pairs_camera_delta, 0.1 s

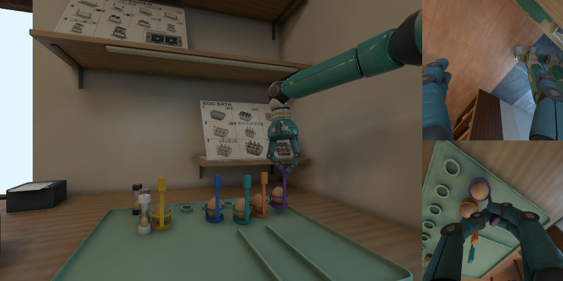R 223 83 531, 3 99 -10, 78 -9 -62, 0, tips 0 -8 144, 12 0 143, -12 10 147. L -429 -12 -330, 0 100 0, 70 0 72, 126, tips 0 75 145, 12 -74 147, -12 -74 147. Base. Head -46 0. Camera 230, 0 -100 0

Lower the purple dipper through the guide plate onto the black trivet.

R: position x=+0 y=-42 z=+0 rotation rx=+0.0 ry=+0.0 rz=-0.1 thumb thumb_x=+0 thumb_y=+13 thumb_z=-7 index index_x=+0 index_y=-4 index_z=-2 middle middle_x=+0 middle_y=-17 middle_z=-8 | L: position x=+0 y=+0 z=+0 | base forward=+0 left=+0 turn_left=+0.0
